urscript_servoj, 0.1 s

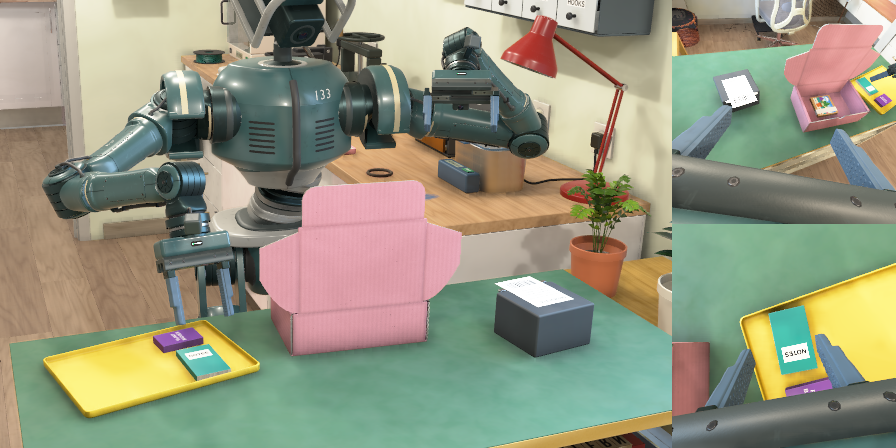R joints 68 44 -58 89 -117 83 25, 597 -249 86, 42 9 -90, 21 -98 0, 68. L joints 33 73 20 144 -89 89 33, 353 264 308, 77 -30 -56, -38 -92 -4, 110. Torso joints 362. Base. Camera 1960 -426 697, -91 26 -32, 27 96 2
servoj([1.1833, 0.7741, -1.0058, 1.5609, -2.0462, 1.4433, 0.4423]) # right
rq_move(98) # right
servoj([0.5698, 1.2819, 0.3536, 2.5112, -1.5500, 1.5450, 0.5778]) # left
rq_move(0) # left
set_torso([0.362])
set_base([0.000, 0.000, 0.0000])

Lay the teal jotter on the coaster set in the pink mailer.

servoj([1.1614, 0.7676, -1.0187, 1.5162, -2.0597, 1.4069, 0.4096]) # right
set_base([0.000, 0.000, -0.0001])
